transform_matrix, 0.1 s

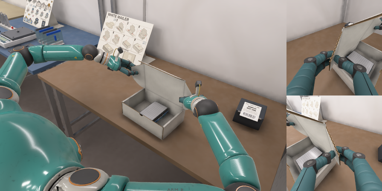R 636 -165 1029, 65 59 -48, 67 -74 0, 0, tips 0 -4 143, 12 8 146, -12 14 146. L 640 144 1029, 64 -60 -48, -69 -73 -2, 0, tips 0 6 143, 12 -6 146, -12 -12 146. Base. Camera -25 -481 1577, 60 52 -60, 66 -75 1
right matrix: 0.358 0.667 0.653 0.636 0.320 -0.745 0.586 -0.165 0.877 -0.001 -0.480 1.029; gripper: 0.000; thumb: 0.000 -0.004 0.143; index: 0.012 0.008 0.146; middle: -0.012 0.014 0.146
left matrix: 0.337 -0.687 0.644 0.640 -0.339 -0.726 -0.598 0.144 0.879 -0.017 -0.477 1.029; gripper: 0.000; thumb: 0.000 0.006 0.143; index: 0.012 -0.006 0.146; middle: -0.012 -0.012 0.146
base: 0.000 0.000 0.000

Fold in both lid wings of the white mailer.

right matrix: 0.396 0.565 0.724 0.627 0.270 -0.825 0.496 -0.148 0.877 -0.001 -0.480 1.027; thumb: 0.000 0.005 0.139; index: 0.012 -0.006 0.140; middle: -0.012 0.004 0.142
left matrix: 0.378 -0.586 0.716 0.629 -0.292 -0.810 -0.509 0.127 0.879 -0.017 -0.477 1.027; thumb: 0.000 -0.004 0.138; index: 0.012 0.006 0.141; middle: -0.012 0.001 0.141
